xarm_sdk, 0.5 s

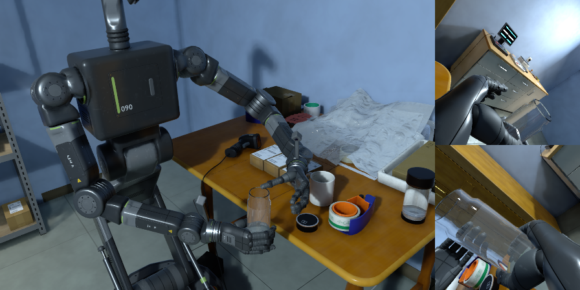R 468 167 74, 20 98 -4, 98 -20 0, 22, tips 15 24 122, 20 66 123, 4 56 123, -12 60 120, -27 85 110. L 461 211 157, 0 -100 -9, -100 0 0, 96, tips 15 12 123, 21 -104 125, 4 -106 126, -12 -105 122, -28 -101 104. Camera 1086 -403 725, -75 51 -42, 58 81 -7
right.set_servo_cartesian([467.5, 167.3, 73.8, -177.2, -87.7, 75.4])
right.set_gripper_position(195)
right.move_thumb(15.2, 24.0, 122.3)
right.move_index(19.9, 65.8, 122.6)
right.move_middle(4.2, 56.2, 123.2)
right.move_ring(-12.3, 60.1, 119.6)
right.move_little(-27.3, 85.2, 109.7)
left.set_servo_cartesian([460.7, 211.4, 157.0, -178.7, -85.0, -91.1])
left.set_gripper_position(850)
left.move_thumb(15.0, 11.7, 123.2)
left.move_index(21.4, -104.1, 124.8)
left.move_middle(4.3, -106.2, 125.6)
left.move_ring(-12.3, -104.6, 122.3)
left.move_little(-27.6, -100.6, 104.1)

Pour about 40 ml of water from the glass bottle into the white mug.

right.set_servo_cartesian([467.4, 167.3, 74.3, -177.1, -87.5, 75.3])
right.set_gripper_position(64)
right.move_thumb(17.8, 53.7, 113.3)
right.move_index(19.9, 55.7, 120.4)
right.move_middle(4.1, 50.3, 121.2)
right.move_ring(-11.1, 55.3, 117.4)
right.move_little(-27.2, 85.3, 109.6)
left.set_servo_cartesian([460.8, 160.7, 149.1, -178.8, -85.0, -91.0])
left.set_gripper_position(743)
left.move_thumb(15.2, 3.0, 124.6)
left.move_index(21.1, -98.9, 125.3)
left.move_middle(4.3, -97.5, 125.1)
left.move_ring(-12.3, -95.5, 121.5)
left.move_little(-27.8, -91.7, 108.1)
